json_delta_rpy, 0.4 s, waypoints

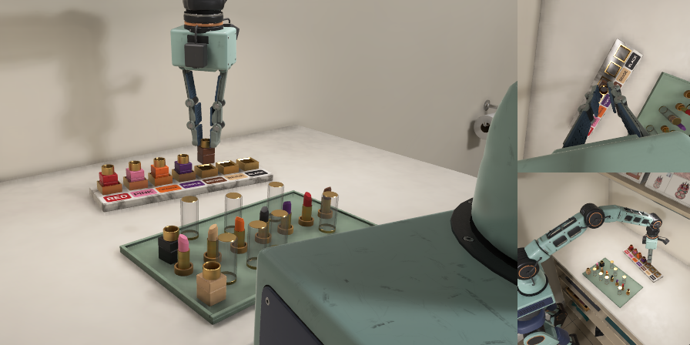R 715 -43 91, 7 -5 -100, -64 -77 0, 20. Camera -92 263 328, 84 -43 -34, -44 -90 4

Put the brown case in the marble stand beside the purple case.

{"arm": {"position": {"x": 0.0, "y": 0.0, "z": -9.7}, "rotation": {"roll": 0.0, "pitch": 0.0, "yaw": -0.7}, "grip": 0.12}}
